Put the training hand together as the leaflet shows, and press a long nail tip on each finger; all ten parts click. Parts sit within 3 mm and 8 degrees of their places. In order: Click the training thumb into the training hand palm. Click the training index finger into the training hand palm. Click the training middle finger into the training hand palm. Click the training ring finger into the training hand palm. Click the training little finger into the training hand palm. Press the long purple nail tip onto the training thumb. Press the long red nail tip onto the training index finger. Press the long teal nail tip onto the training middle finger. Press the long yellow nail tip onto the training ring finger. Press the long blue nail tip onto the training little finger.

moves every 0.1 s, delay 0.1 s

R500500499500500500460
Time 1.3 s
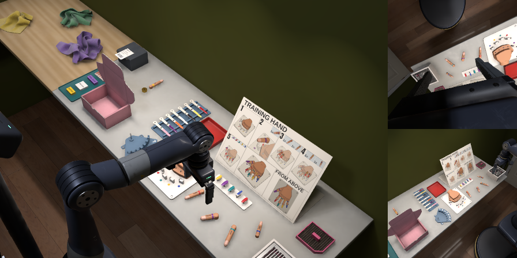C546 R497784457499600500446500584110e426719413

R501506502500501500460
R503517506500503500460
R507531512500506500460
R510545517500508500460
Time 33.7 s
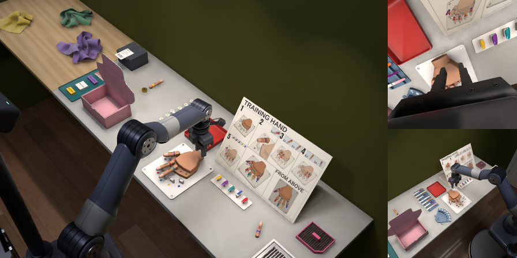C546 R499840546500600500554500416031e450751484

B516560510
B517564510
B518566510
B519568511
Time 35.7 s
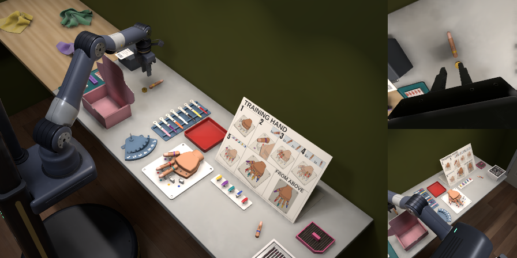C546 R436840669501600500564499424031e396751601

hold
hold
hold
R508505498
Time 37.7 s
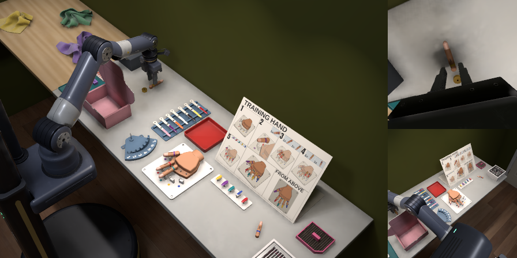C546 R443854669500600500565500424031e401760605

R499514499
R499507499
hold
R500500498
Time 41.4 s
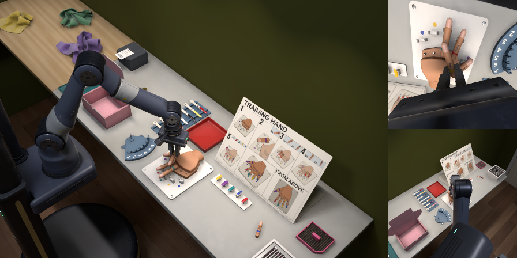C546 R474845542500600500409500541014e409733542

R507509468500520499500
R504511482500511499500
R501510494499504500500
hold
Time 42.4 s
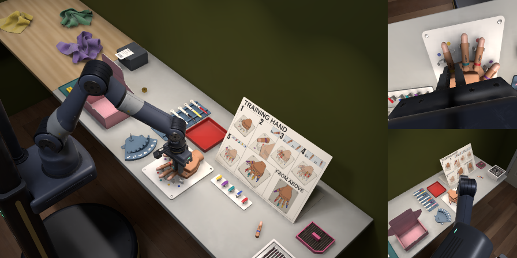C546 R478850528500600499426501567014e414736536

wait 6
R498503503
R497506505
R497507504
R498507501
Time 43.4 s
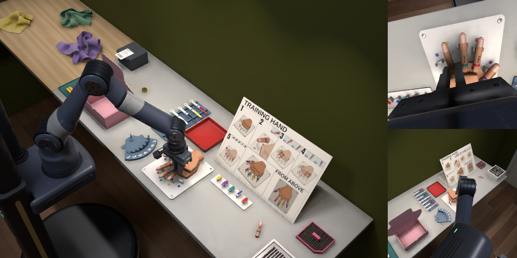C546 R477851529500600499426501567014e414737536

R499507500
R500508500
R500508500
R499508500
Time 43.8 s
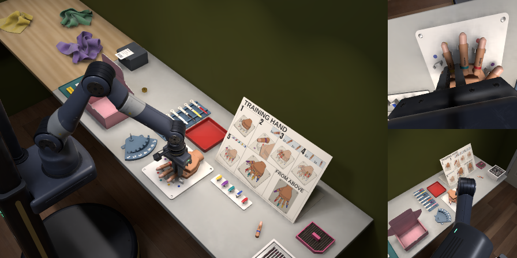C546 R477855529500600499426500567014e416738536

R499509500
R499511500
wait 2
R499506500
R499501500
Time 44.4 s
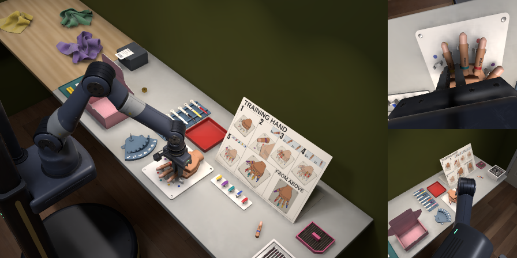C546 R477855529500600499426501567014e416738536

R499500500
hold
hold
R499500500501499500510
R499500500501499500505
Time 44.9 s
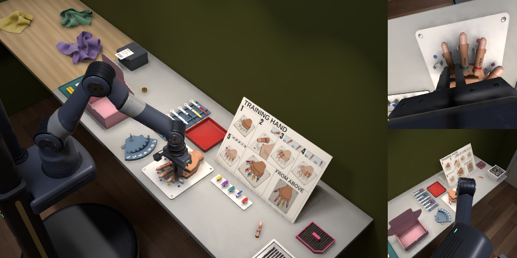C546 R477855529500600499426501567014e416738536

hold
hold
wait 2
R500491501
R500482501
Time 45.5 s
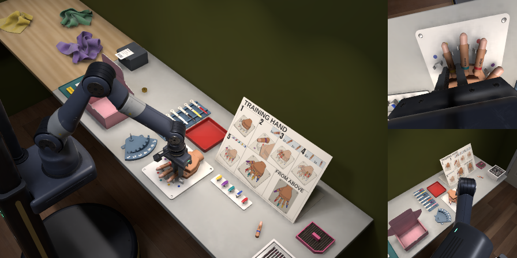C546 R477855529500600500425500566019e416738536

R499475500
R499474500
R500481500
R500489500
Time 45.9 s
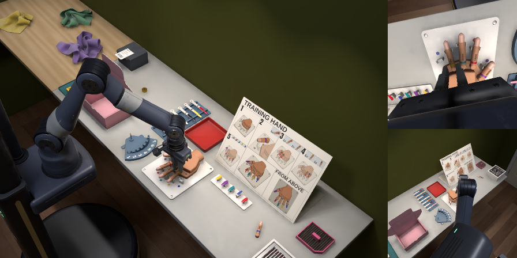C546 R477846529500600500425500566019e411735536

R499496500
hold
hold
B500497500
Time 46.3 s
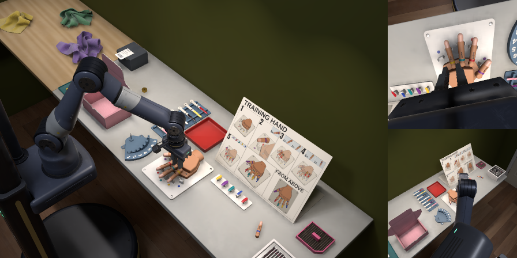C546 R477843530500600500425500566019e410734536

B499488500
B498474500
B496461500
B496451500
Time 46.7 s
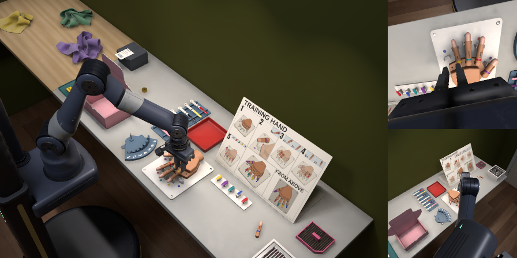C546 R481843524500600500425500566019e413734532

B495444500
B495440500
B495440500
B495441500
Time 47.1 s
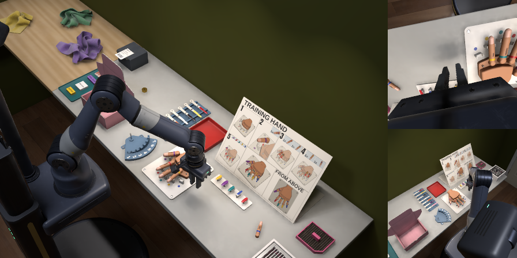C546 R496843503500600500425500566019e427734513

B495446500
B496454500
B497465500
B498478500
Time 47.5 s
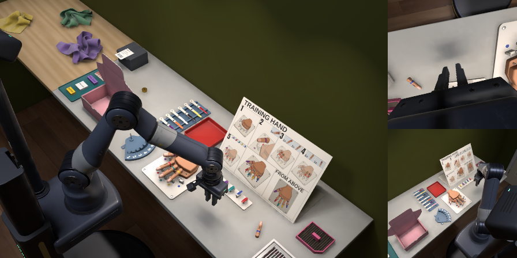C546 R510843485500600500425500566019e442734494

B499490500
hold
hold
hold
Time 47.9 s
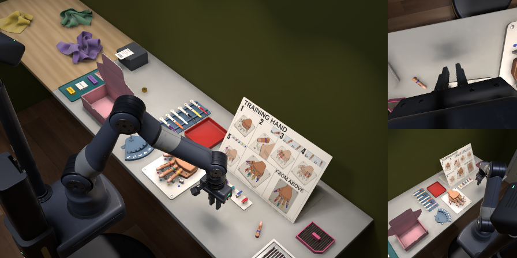C546 R512843483500600500425500566019e445734489

hold
R502500499500505500510
R505500498500512500500
R509500495500520500500
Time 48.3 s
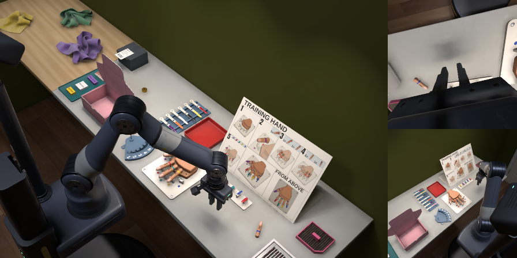C546 R513843482500600500429500570029e445734489

R513500493500526500500
R514500493500529500500
R514500493500530499500
R514500493500531499500
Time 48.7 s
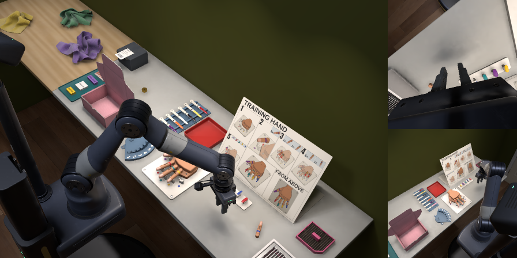C546 R519843479499600500461500592029e449737488

R514500493500531500500
R515500493500531500500
R514500493500530499500
R514500493500530499500
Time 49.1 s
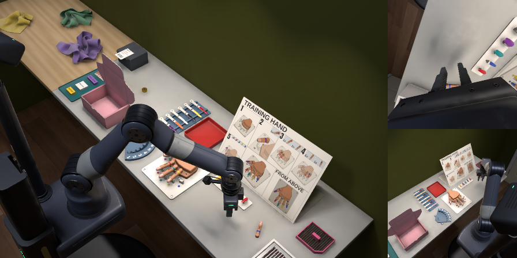C546 R525844476499600499508501600029e454741487

R514500493501530499500
R514501493501531500500
R514501493500531500500
R514500493500530500500
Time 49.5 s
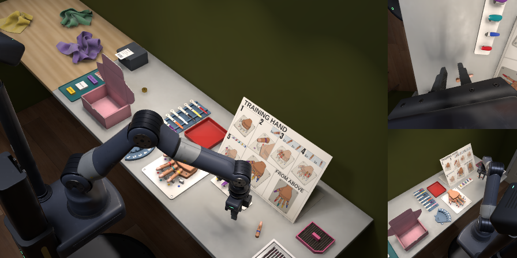C546 R532844473499600500552500585029e458745485

R514499493500530499500
R514500493500531499500
R515500493500531499500
R515501493500531500500
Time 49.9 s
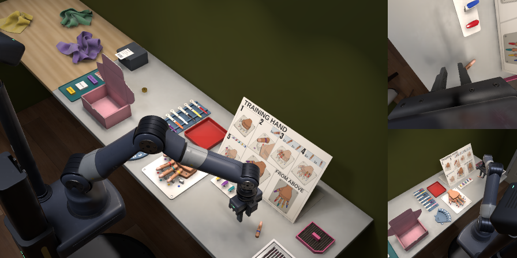C546 R538844470500600500585500553029e462749483

R514500493500530500500
R514500493500530499500
R514500493500530499500
R514501493500530500500
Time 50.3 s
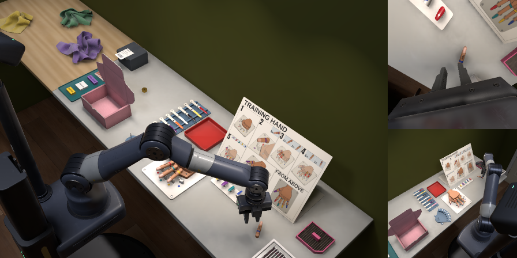C546 R544845468500600500599500516029e467755482

R513503494500529500500
R510511495500524499500
R507517496500517499500
R504516498500509499500
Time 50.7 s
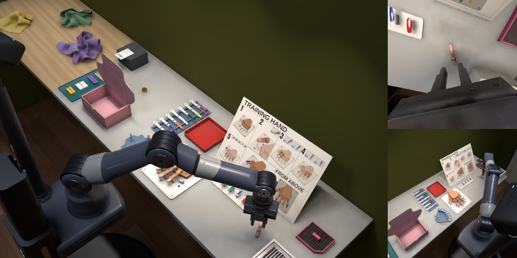C546 R550847465499600500597500474029e471762480

R501511500
R499504500500500500500
hold
hold
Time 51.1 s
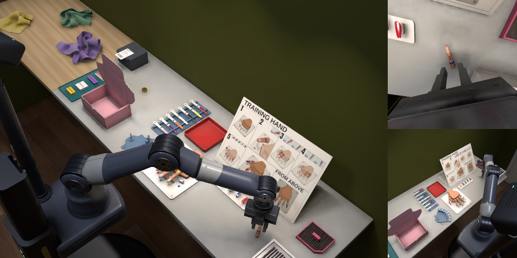C546 R551852464500600500594500466029e473766479

hold
R499499501
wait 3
R499511502500501499500
R499521503501502499500
R499521503
R500513501
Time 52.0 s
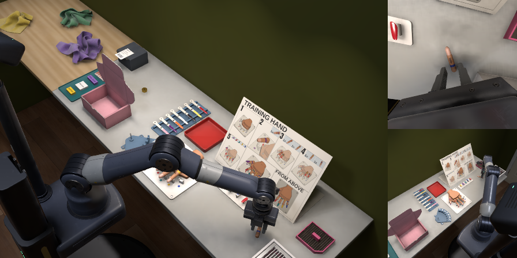C546 R551856465500600500594500466029e474767479

R499507500
hold
hold
R499498500500500500471
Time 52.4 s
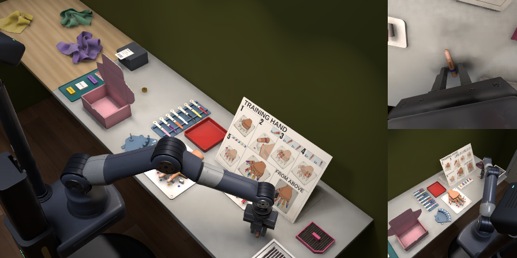C546 R551861465500600501594500465029e475769479

hold
hold
hold
hold
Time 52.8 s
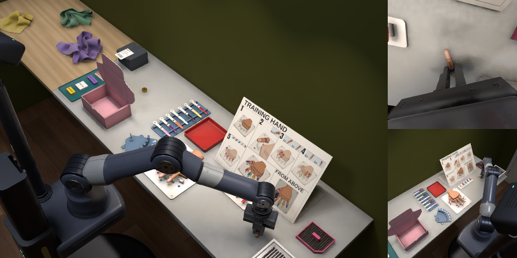C546 R551861465500600501594500465013e475769479

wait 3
R499488500
R498475502500499500500
R492465507499491500500
R485463514499481500500
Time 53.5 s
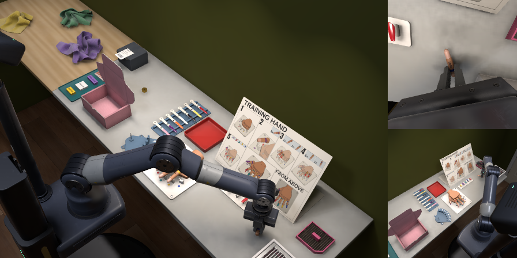C546 R551856465500600501594500465012e473766480

R478472519500474500500
R475488521500471501500
R474496523500469501500
R474498523500469500500
